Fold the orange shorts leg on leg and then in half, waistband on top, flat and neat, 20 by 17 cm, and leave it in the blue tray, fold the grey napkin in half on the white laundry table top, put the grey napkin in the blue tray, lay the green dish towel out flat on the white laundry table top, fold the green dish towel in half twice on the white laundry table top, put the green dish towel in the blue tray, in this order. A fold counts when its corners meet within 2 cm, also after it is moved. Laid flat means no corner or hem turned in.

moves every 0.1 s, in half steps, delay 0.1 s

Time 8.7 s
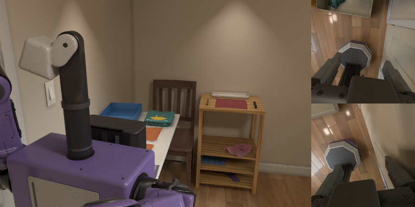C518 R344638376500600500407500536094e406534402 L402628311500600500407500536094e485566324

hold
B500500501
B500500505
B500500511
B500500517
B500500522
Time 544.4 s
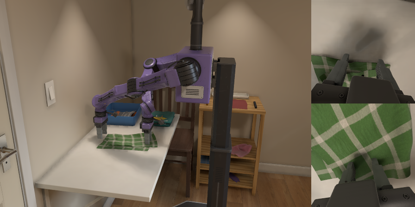C518 R488683638500600500521500598039e493581707 L418679651501600500522500598062e473587599

L529448431
L530452432
L522468452
hold
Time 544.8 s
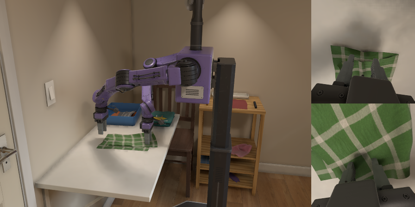C518 R488683638500600500521500598039e493581707 L421668640499600500522500598040e463573579

hold
hold
hold
hold
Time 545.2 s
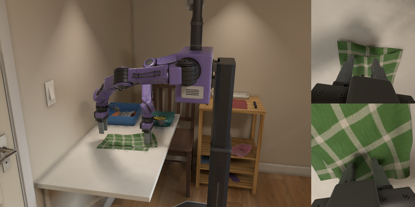C518 R488683638500600500521500598039e493581707 L423666637500600500522500598040e462570575

L499502498
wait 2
R501490502500500500497 L519510476500490500495
R504468498 L543516453500480500490
R514456484500492500500 L561522436500472500500
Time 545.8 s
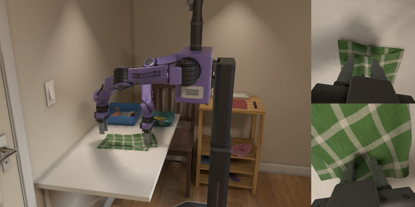C518 R489682638500600500521500598036e493581707 L424667636500600500519500598030e462570575

R529454465500484500500e491480482 L568520435502472499500
R543462453500478500500e490492469 L557524450502476499500
R545472449500476500500 L542526464500480500500
R539500454500476500500 L531530477499484498500
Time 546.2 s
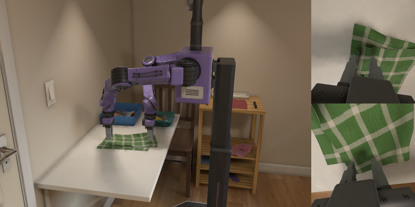C518 R493675632500600500513500599036e492577705 L434670625500600500504500600030e461568562

R532528463500476500500 L525530482499486498500
R522534477500482500500 L517520489499490498500
hold
R503506496500496500500 L504502498
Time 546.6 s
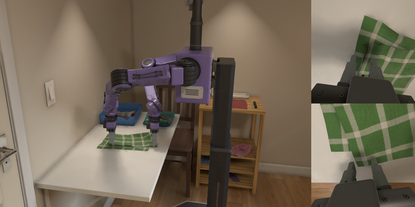C518 R498678626500600500500500600036e491580698 L438675623501600500496500600030e462569560

hold
hold
R501514506500486500496 L498518501500504500497
R500528509500476500500e505518506 L496534502500506500497
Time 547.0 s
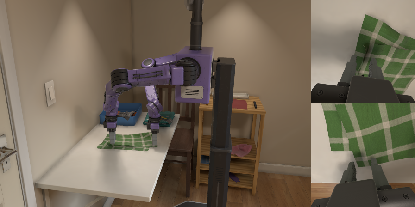C518 R499678626500600500499500600035e491580697 L438675622501600500496500600028e462569560

R501534511500476500500e507524505 L496538502500506500500
R499530507 L497530504
R499518503 L499522503
R500508500500500500495 L500518500
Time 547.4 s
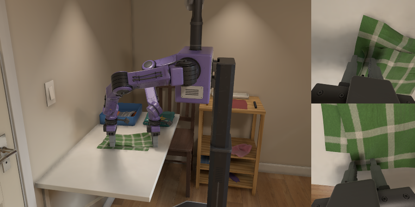C518 R499683627500600500487500599032e492583698 L438681623501600500499500600027e462573562

L500514500500500500497
hold
L499502503
hold
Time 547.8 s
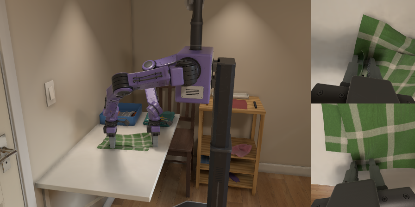C518 R499683627500600500487500599028e492583698 L438683623501600500499500600024e462575563

R500510500500500500495
hold
R500510500500500500496 L498500501500500500494
hold
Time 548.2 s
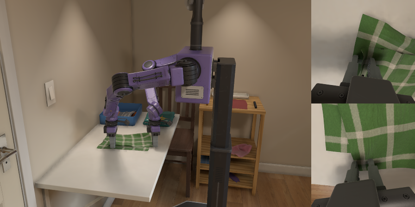C518 R499683627500600500487500599021e492583698 L438683623501600500499500600023e462575563

hold
hold
R501510502500500500494 L499500498500500500496
hold
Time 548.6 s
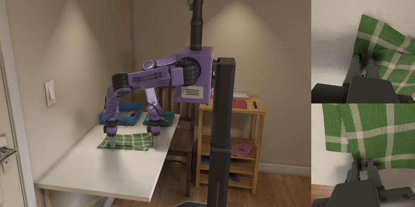C518 R499683627500600500487500599021e492583698 L438683623501600500499500600018e462575563

R501510502500500500492 L499500498500500500486
R501510502499502498492
hold
hold
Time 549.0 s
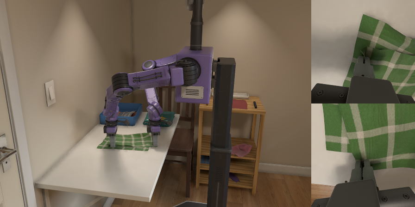C518 R499683627500600500486500599007e492583698 L438683623501600500499500600002e462575563

R499510503502500499500
hold
hold
hold
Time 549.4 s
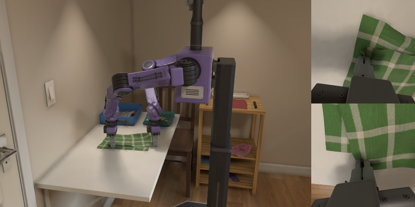C518 R499683627501600500486500599007e491583698 L438683623501600500499500600002e462575563

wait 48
L499500503
hold
hold
hold
hold
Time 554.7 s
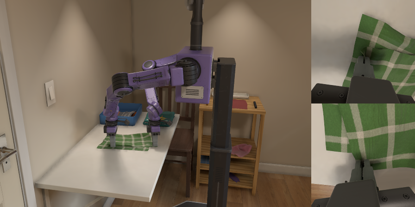C518 R499683627501600500486500599007e492583698 L438682623501600500499500600002e462575563

R500498504500506500513
R501486506500512500539
R501484511
R503488510
R503502510
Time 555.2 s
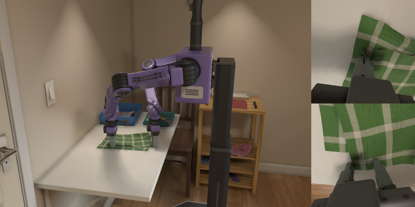C518 R499682628501600500491500600046e491582699 L438683623501600500499500600002e462575563

R503512505
R501518502
R500518500
R500512500
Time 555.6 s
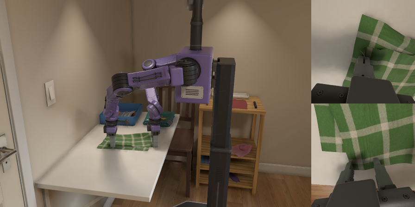C518 R499683629501600500492500600046e491582700 L438682623501600500499500600002e462575563

R500510500500500500495
Re504512503
hold
hold
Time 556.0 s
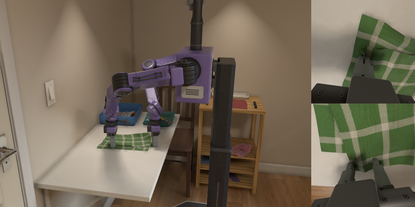C518 R499683629500600500491500600041e492583699 L438682623501600500499500600002e462575563

R498510501500502500496
hold
R498510501500500500495
hold
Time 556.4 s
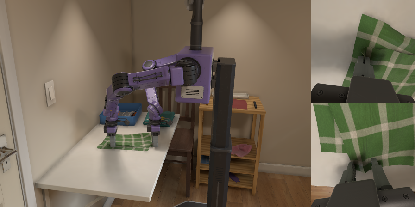C518 R499683629500600500492500600038e492583699 L438682623501600500499500600002e462575563

R499510503500500500496
hold
R501510502500500500495
hold
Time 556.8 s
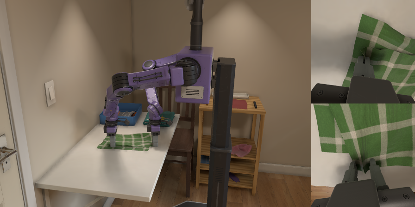C518 R499683629500600500492500600030e492583699 L438682623501600500499500600002e462575563

R501510502499500498495
hold
R501510502500502500496
hold
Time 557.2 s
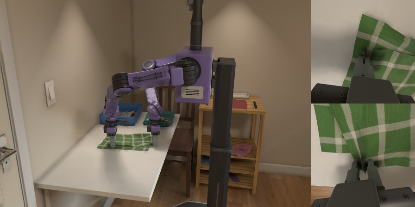C518 R499683629500600500492500600021e492583700 L438682623501600500499500600002e462575563

R500510500500500500495
hold
R500510500499500498493
R501510502499500498493
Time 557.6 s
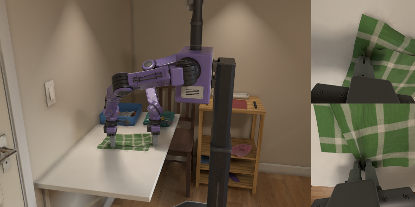C518 R499683629500600500492500600014e492583700 L438682623501600500499500600002e462575563

hold
hold
hold
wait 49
R500488500502502499500 L497484499
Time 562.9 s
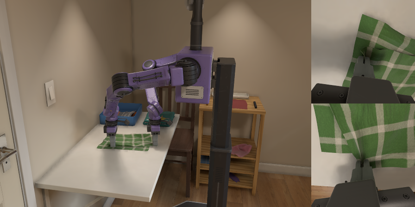C518 R499683629500600500492500600005e492583700 L438682623501600500499500600002e462575563

R498468496502506499500 L495468498
R491462491500510500495e495478503 L486466499500504500500
R484470486500512500500e496486497 L478476498500506500500
R476482485500514500500e498496496 L470486498500508500500
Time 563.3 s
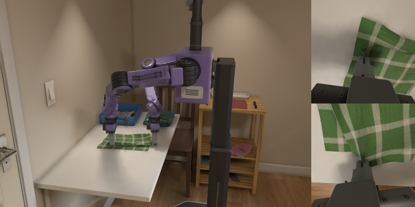C518 R498679628501600500495500600003e491580700 L437678623500600500500500600002e462572562

R474488484500516500500 L465490498500508500500
R473488483500516500500 L463492499500508500500
R476490484500516500500 L465492498500508500500
R476498485500516500500 L470500498
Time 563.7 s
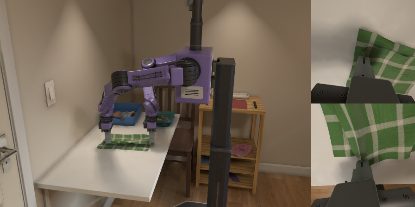C518 R494677626501600500503500600003e491580699 L432676623501600500504500600002e462572562

R482510487500514500500 L476510497501506502500
R484518486500514500500 L478518498501506502500
R485522488500514500500 L478522496501508502500
R484522486498514501500 L478522496
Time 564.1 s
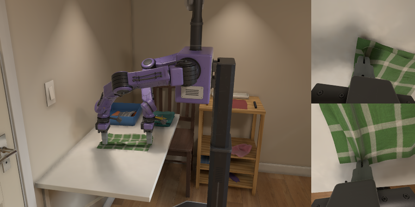C518 R490678623501600500513499599003e490580696 L427678622500600500508500600002e462574564

R486522487498512501500 L479520495500506500500
R491514491500510500500 L486514499
hold
R502502499
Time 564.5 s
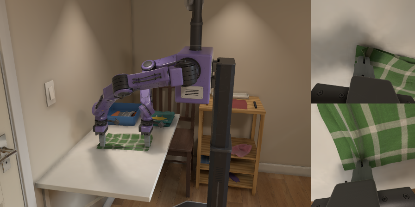C518 R488681621500600500520500598003e491582693 L424681622501600500511500599002e462577566

hold
hold
R502506499e504510503 L499504498
R501512497 L499508498
R501516497
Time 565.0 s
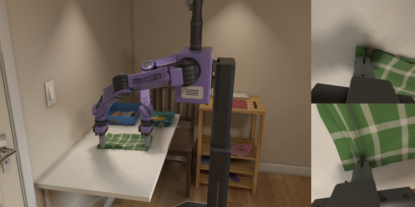C518 R488681621500600500520500598003e491583693 L424682622501600500511500599002e462577566

R502514499500498500510 L500504500500500500520
R501508497500498500508
R499506494500500500507 L503496501
R499506489 L501478502
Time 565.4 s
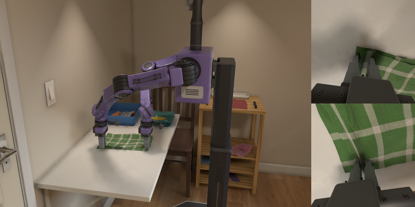C518 R487683621500600500520500598011e491584692 L424682622501600500511500599022e463578566

R499506489500500500510 L499462507500500500504
R498506488 L500468530
R498506488500500500509 L502492551
R497506486 L502518546
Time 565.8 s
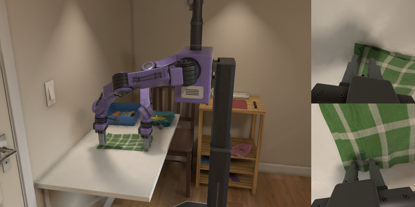C518 R487683619500600500520500598036e491585691 L424677624501600500511500599026e462575566

R498506488499500498510 L501534529
R498506488 L500534509
R497506486500500500509 L500526500501500502508
R499506485 L499514494
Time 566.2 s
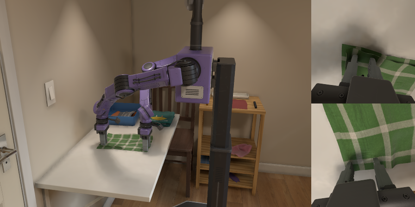C518 R487683617501600500520500598054e491585689 L424682629501600500511500599026e463579573

R498506488 L498506492501500502511
R498506492 L498504488500500500500
L497504486499500498508
L496504484
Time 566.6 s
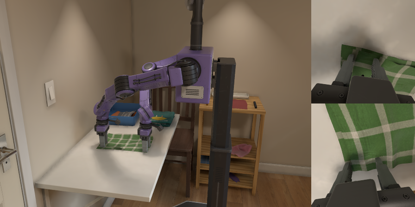C518 R487683615500600501520499598054e491585687 L424683628500600500511500599050e463580572

L497504486500500500509
L499504485500500500500
L499504485500500500508
L498504483
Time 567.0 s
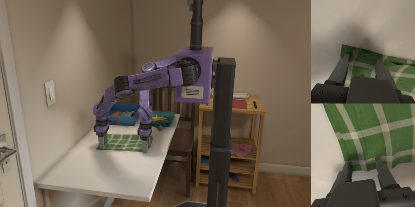C518 R487683615501600501520499598054e491585686 L424683627500600500511500599066e463579571

L497504486
L498504488
hold
hold
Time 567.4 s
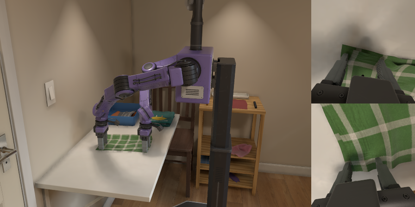C518 R486683615501600501520499598054e491585686 L424683625500600500511500599066e463579569

hold
R497474499e497490511 L501474497
R496446502e492472524 L504446498
R493430508 L510424502
R494436514 L518428504
